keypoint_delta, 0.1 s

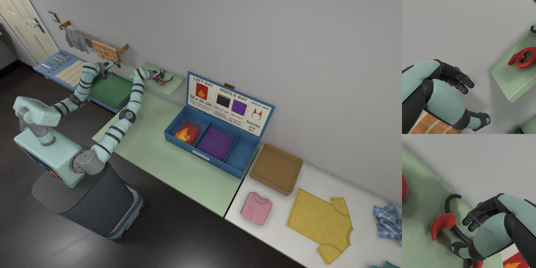R -280 1045 1153, 16 97 19, 62 -25 75, 29, tips 13 19 104, 18 60 105, 4 60 105. L -552 973 1158, 21 91 36, -46 42 -79, 44, tips 13 -11 105, 18 -68 105, 3 -68 105. Base. Camera 1385, 0 83 56, 100 -1 0

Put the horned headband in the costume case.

R501500499502500503496502497t500500500i500500500m500500500 L500500500499502496503498503t500501500i500500500m500500500 B500500500
